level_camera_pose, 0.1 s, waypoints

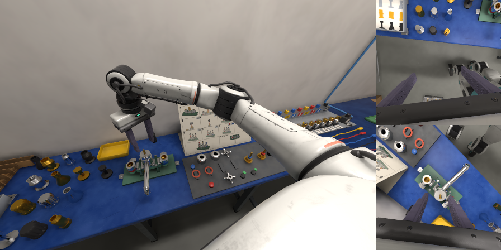R -175 381 337, 0 100 0, -65 0 -76, 57. L -436 266 -47, 0 100 0, 87 0 50, 128. Base. Head -30 40. Camera 578, 0 64 77, 100 0 0
R456595334500600500435500424057 L391567238500600500587500550128 B500500500 E500500

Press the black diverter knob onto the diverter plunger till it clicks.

R467594337500600500435500424057 E501500
